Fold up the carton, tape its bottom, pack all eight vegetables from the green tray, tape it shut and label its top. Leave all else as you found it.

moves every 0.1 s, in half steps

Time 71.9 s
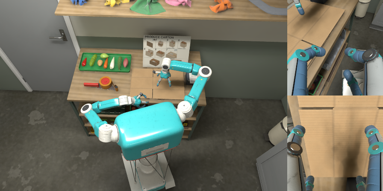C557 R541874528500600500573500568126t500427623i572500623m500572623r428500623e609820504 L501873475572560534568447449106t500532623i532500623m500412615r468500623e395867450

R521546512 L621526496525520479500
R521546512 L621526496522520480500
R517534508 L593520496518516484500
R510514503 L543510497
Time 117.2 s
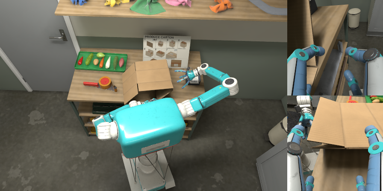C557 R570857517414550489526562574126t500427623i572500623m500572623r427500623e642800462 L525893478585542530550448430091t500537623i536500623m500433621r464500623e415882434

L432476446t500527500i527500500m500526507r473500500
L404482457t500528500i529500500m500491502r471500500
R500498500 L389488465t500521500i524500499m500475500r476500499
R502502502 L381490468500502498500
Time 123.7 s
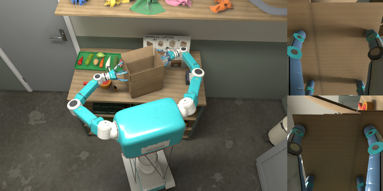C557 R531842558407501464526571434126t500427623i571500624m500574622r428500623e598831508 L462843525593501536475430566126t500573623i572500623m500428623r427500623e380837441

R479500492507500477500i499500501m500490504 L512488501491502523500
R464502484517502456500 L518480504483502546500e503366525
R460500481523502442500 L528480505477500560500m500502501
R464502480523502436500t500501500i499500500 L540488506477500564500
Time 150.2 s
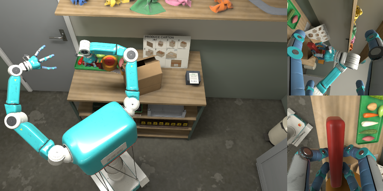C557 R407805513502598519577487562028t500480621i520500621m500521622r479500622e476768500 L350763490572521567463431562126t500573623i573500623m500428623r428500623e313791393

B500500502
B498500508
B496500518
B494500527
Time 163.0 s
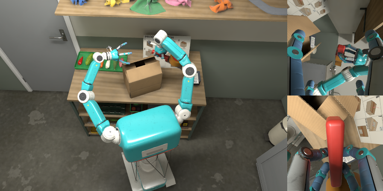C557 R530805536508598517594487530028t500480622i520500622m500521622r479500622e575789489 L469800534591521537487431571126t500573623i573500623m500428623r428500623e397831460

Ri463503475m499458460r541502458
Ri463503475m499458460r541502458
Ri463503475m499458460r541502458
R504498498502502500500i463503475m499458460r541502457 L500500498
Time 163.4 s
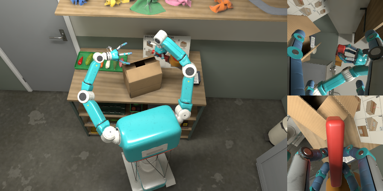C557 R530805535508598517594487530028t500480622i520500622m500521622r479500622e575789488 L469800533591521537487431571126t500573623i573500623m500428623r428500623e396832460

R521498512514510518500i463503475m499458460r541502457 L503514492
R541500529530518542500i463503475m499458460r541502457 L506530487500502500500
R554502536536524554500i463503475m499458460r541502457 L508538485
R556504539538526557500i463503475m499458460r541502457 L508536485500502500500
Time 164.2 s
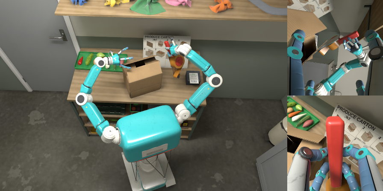C557 R548808552460561568587549507028t500480622i520500622m500521622r479500622e620807481 L470809531591521535488431572126t500573623i573500623m500428623r428500623e392838459

R548506540538524555500i463503475m499458460r541502457
R548508542538524555500i463503475m499458460r541502457
R546508537536524552500i463503475m499458460r541502457
R541506533535522548500i463503475m499458460r541502458
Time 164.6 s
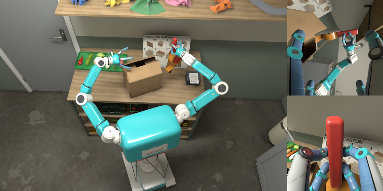C557 R558810562457522588562578511028t500480622i520500622m500521622r479500622e633823475 L470809531591521535488431572126t500573623i573500623m500428623r428500623e392838459

R528502523526514537500i463503475m498458460r541502458
R513498510512506517500i463503475m498458460r541502458
Ri463503475m498458460r541502458
Ri463503475m498458460r541502458
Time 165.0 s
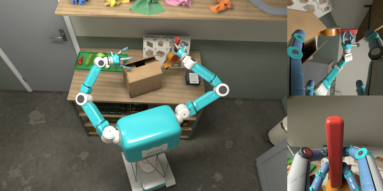C557 R560810564460509591553583515028t500480622i520500622m500521622r479500622e636827473 L470809531591521535488431572126t500573623i573500623m500428623r428500623e392838459

R500496496500500500500i463503474m498458460r541502458
R500496498500500502500i463503474m498458460r541502458
Ri463503474m498458460r541502458
Ri463503474m498458460r541502458
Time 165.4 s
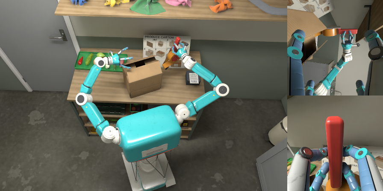C557 R560810564460509591552584515028t500479622i520500622m500521622r479500622e636827473 L470809531591521535488431572126t500573623i573500623m500428623r428500623e392838459

Ri463503474m498458460r541502458
Ri463503474m498458460r541502458
R503494494i463503474m498458460r541502458 L500498498
Ri463503474m498458460r541502458
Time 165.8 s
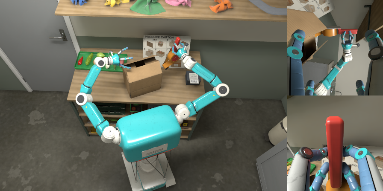C557 R561810564460509591552584515028t500479622i520500622m500521622r479500622e636827473 L470810531591521535488431572126t500573623i573500623m500428623r428500623e392838459

Ri463503474m498458460r541502458
R500496498i463503474m498458460r541502458
Ri463503474m498458460r541502458
Ri463503474m498458460r541502458 L500502498
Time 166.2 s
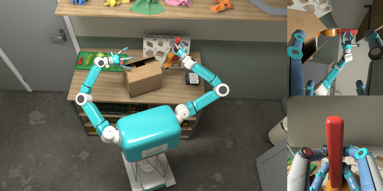C557 R561810564460509591552584515028t500479622i520500622m500521622r479500622e636827473 L470810531591521535488431572126t500573623i573500623m500428623r428500623e392838459

Ri463503474m498458460r541502458 L496528498
Ri463503474m498458460r541502458 L494554497
Ri463503474m498458460r541502458 L494564497
R500494496502500502500i463503474m498458460r541502458 L498562496
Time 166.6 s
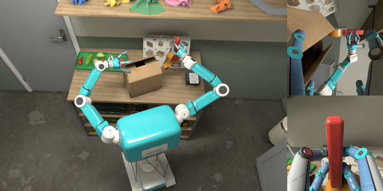C557 R561810564460509591552584515028t500479622i520500622m500521622r479500622e636827473 L469821531591521535488431572126t500573623i573500623m500428623r428500623e388844458

Ri463503474m498458460r541502458 L502562496
R500496496i463503474m498458460r541502458 L500560498502500502500
Ri463503474m498458460r541502458 L500554500m500498499
Ri463503474m498458460r541502458 L500546500
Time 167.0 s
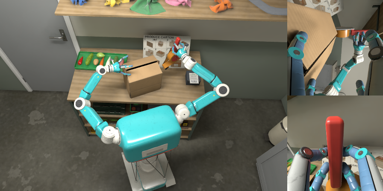C557 R561810564459508591552584516028t500479622i520500622m500521622r479500622e636827473 L469832531591520536488430571126t500573623i568500625m500433625r428500623e386852456

Ri463503474m498458460r541502458 L502532498i505500498m500494498
Ri463503474m498458460r541502458 Li507500497m500491497
Ri463503474m498458460r541502458 Li509500496m500489496
Ri463503474m498458460r541502458 Li511500496m500488495
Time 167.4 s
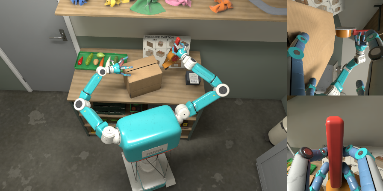C557 R561810564460508591552584515028t500479622i520500622m500521622r479500622e636827473 L469834530591520536488430570125t500573623i566500625m500434626r428500623e385854456

R496498500i463503474m498458460r541502458 Li512500495m500487494
R478518498508492503500i463503474m498458460r541502458 Li513500495m500486494
R456538495513484506500i464503474m498458460r541502458 Li513500494m500485494
R451536488509486505500i463503474m498458460r541502458 Li514500494m500485494
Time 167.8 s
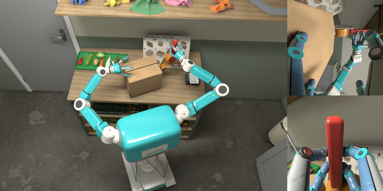C557 R555816563453502588548585524028t500480622i520500622m500521622r479500622e636828474 L469834530591520536488430570126t500573623i568500625m500430624r428500623e385854456

R454520483i464503474m498458460r541502458 Lm500485493
R462506484i464503474m498458460r541502457 Li514500493m500486493
R471500489i464503474m498458460r541502457 Li514500493m500486493
R481496492i464503475m498458461r541502458 Li514500493
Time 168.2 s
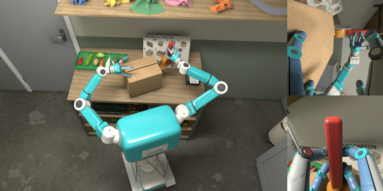C557 R548818561452501588549584525029t500479623i519500622m500521622r479500622e634826477 L469834530591520536488430570126t500573623i571500623m500428623r428500623e385854456

Ri464503475m498458460r541502458 Li514500493m500487493
Ri464503475m498458460r541502458 Li514500493
Ri464503475m498458460r541502458
Ri464503475m498458460r541502458
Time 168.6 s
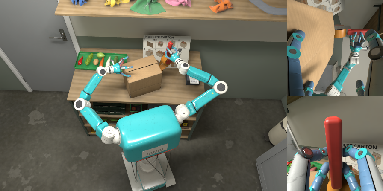C557 R547818560452501588549583526029t500479623i519500622m500521622r480500622e634825477 L469834530591520536488430570126t500573623i572500623m500427622r428500623e385854456

R494496495i464503475m498458460r541502458 Li513500494
R493492495i464503475m498458460r541502458
R493482495497498506500i464503475m498458460r541502458 Lm500489495
R494468495i464503475m498458460r541502459
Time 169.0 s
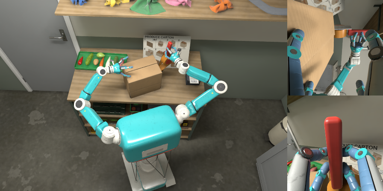C557 R546817560452501588550583526029t500479623i519500622m500521622r480500622e633825477 L469834530591520536488430570126t500573623i574500622m500425622r428500623e385854456

R496460496i464503475m498458460r541502459
R496460496i464503475m498458460r541502459 Li511500495m500491495
R496462498i464503475m498458460r541502459
R496462498i464503475m498458460r541502459 Li510500495m500491496
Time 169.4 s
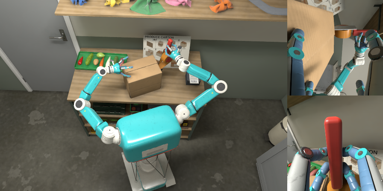C557 R546810560452502588550583526029t500479623i519500622m500521622r480500622e633823478 L469834530591520536488430570126t500573623i575500623m500425622r428500623e385854456

R496462496i464503475m498458460r541502459e494486497 Lm500492496
R498462496i464503475m498458460r541502459e494486497 Li509500494
R498462496i464503475m498458460r541502459e494488499 Li509500495m500493496
R498466498i464503475m498458460r541502459 Li508500495
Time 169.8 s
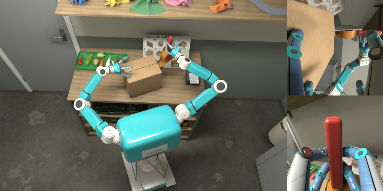C557 R546803560452502588550583526029t500479623i519500622m500521622r480500622e631821477 L469834530591521536488430571126t500573623i575500622m500425622r428500623e385854456

R498466498i464503475m498458460r541502459
R498464496i464503475m498458460r541502459 Li507500496m500494497
R494462495500500502500i464503475m498458460r541502459
R487458492502500498500i464503475m498458460r541502459 Lm500495498
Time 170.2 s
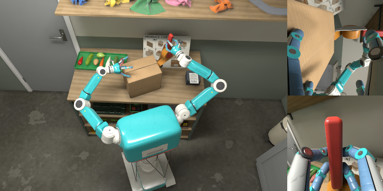C557 R546797560452502588551582526029t500479623i520500622m500521622r480500622e630819478 L469834530591521536488430571126t500573623i575500622m500425622r428500623e385854456

R473454487505498494500i464503474m498458460r541502459 Li506500497
R464456482505500491500i464503474m498458460r541502459 Lm500496498
R454468479506500487500i464503474m498458460r541502459 Li505500498
R452480480506500487500i464503474m498458460r541502459 Lm500496498
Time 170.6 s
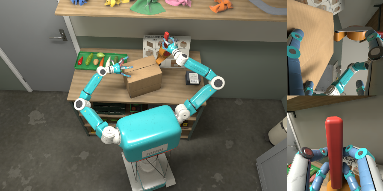C557 R537790556452503588558576529028t500480622i520500622m500521622r480500622e625812480 L469834530591520536488430570126t500573623i575500622m500426623r428500623e385854456

R464496484505500489500i464503474m498458460r541502459e479476504 Lm500497498
R477508489505500491500i464503474m498458460r541502459 Li505500498
R489516495i464503474m498458460r541502459 Li504500498
R496516498i464503474m498458460r541502459
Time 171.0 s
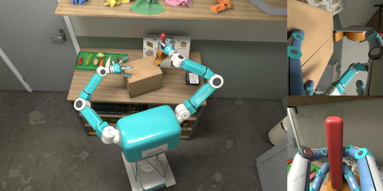C557 R533792555452503588562572531028t500480622i520500622m500521622r480500622e622809481 L470835530591520536488430571126t500573623i574500623m500427623r428500623e385854456

R500510500i463503474m498458460r541502459 Li504500498
R500506500i463503473m498458460r541502459 Lm500496498
Ri463503473m498458460r541502459
Ri463503473m498458460r541502459
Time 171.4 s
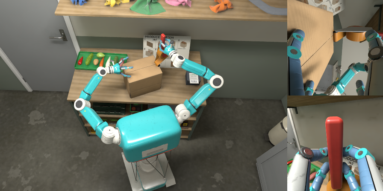C557 R533792554452502588561572532028t500480622i520500622m500521622r480500622e622810481 L469835530591520536488430571126t500573623i573500623m500427623r428500623e385854456

R494506499498504498500i463503473m498458460r541502459 Li504500499m500495499
R477508489502520500500i463503473m498458460r541502459 L500510502
R454508477506534505500i463503473m498458460r541502459 L502516502
R439508471506526503500i463503473m498458460r541502459 Lm500495498
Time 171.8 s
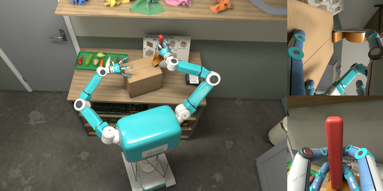C557 R527792551466499594564573524028t500480622i520500623m500521622r480500622e616805483 L469835530591520536488430571126t500573623i573500624m500428624r428500623e385854456

R436506475504510498500i463503473m498458460r541502459e438456511 L504514504
R436506477503502494500i463503473m498458460r541502460e443462506 L503494506m500494497
R432506476501500494500i463503473m498458460r541502460e441466505 L500476516
R430506476501500492500i463503473m498458460r541502460e437466507 L488468553498500502500i504500497m500495497
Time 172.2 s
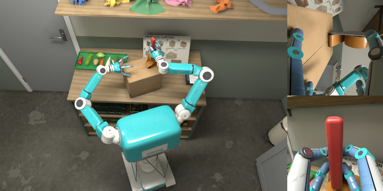C557 R515792546468498595566571524028t500480622i520500623m500521622r480500622e603796485 L469833532591521536488431571126t500573623i576500622m500424622r428500623e387853457

R428506474501500490500i463503473m498458460r541502460e433468504 L480474584498500504500i498500500m500501500
R436508475501500490500i463503473m498458460r541502460e437472503 L480490588498500504500i497500501m500504501
R444508480501500492500i463503473m498458460r541502460e444478500 L481502580498500504500i497500501m500504502
R446508478501500492500i463503473m498458460r541503460 L482508568500500504500i498500501
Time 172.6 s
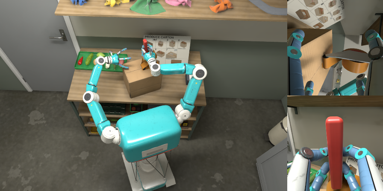C557 R500792541468497595570567526028t500480622i520500623m500521622r480500622e591790485 L465831552591525534491432573126t500573623i574500623m500426623r428500623e401847467

R436510475503500488500i463503473m498458460r541503460 L488528549
R425510471504500486500i463504473m498458460r541503460 L492540531
R417512468504500484500i463504473m498458460r541503460e417480489 L492530515
R415514468504500484500i463504473m498458460r541503460e411482482
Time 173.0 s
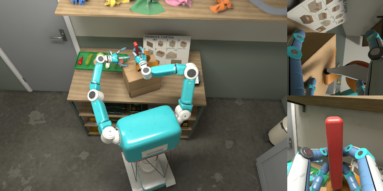C557 R485792534468496595576558528028t500480623i520500622m500521622r480500622e576786484 L463836557591525534491432573125t500573623i573500623m500434626r428500623e410846471

R409516468504500482500i463504473m498458460r541503460 L503514506m500492497
R399518466504500480500i463504473m498458460r541503460 Lm500490496
R393520464504502478500i463504473m498458460r541503460 Lm500488495
R392522462504500478500i464504473m498458460r541503460e389508465 Lm500487495
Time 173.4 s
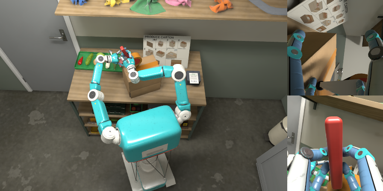C557 R463793526468496595585544531029t500479623i520500622m500521622r480500622e555784479 L463836557591525534491433573124t500573623i573500623m500435626r428500623e410846471

R392526460506500479500i464504473m498458460r541503460e392514462 Lm500485494
R394528460506500479500i464504473m498458460r541503460e395524464 Lm500484494
R400530460506496479500i464504474m498458460r541503461e407530467 Lm500483493
R408532459504492480500i464504474m498458460r541503461e423532471 Lm500482492
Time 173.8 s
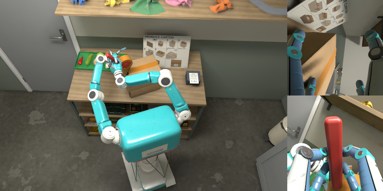C557 R442797517465495594591524535029t500479623i519500622m500521622r480500622e533788470 L463836557591525534491433573125t500573623i573500623m500434626r428500623e410846471

R414540458506488481500i464504474m498458460r541503461e432532474 Lm500481491
R422548457506486481500i464504474m498458460r540503461 Lm500480491
R444546459513486477500i463504473m498458461r541503461 Lm500479490
R468550464515486476500i463504473m498458461r541503461 Lm500479490
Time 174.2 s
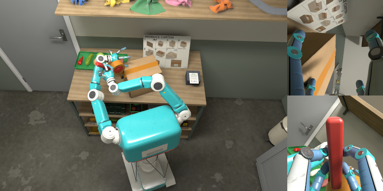C557 R427808508456496590589506545028t500480623i520500623m500521622r480500622e521794465 L463836557591525534491433574126t500573623i573500623m500432625r428500623e410846471

R491544477515488476500i463504473m498458461r541503461 Lm500478489
R505532489513492477500i463504473m498458461r541503461e509496509 Lm500478488
R514514498508496485500i463504473m498458461r541503461e514496520 Lm500477488
R516502504505498493500i463504473m498458461r541503461e514498520 Lm500477487
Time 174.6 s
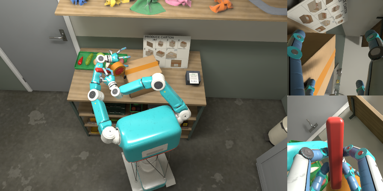C557 R427814505450496586586493550028t500480623i520500623m500521622r479500622e522794467 L463835557591524534490433574126t500573623i573500623m500430625r428500623e410846471

R511496505i463504472m498458460r541503461e509498511 Lm500477487
Ri462504472m498458461r541503461 Lm500477487
Ri462504472m498459461r541503461 Lm500476486
Ri462504472m498459461r541503461
Ri462504472m498459461r541503461 Lm500476486
R507496505i462504472m498459461r541503461 L500516502503500506500m500475486
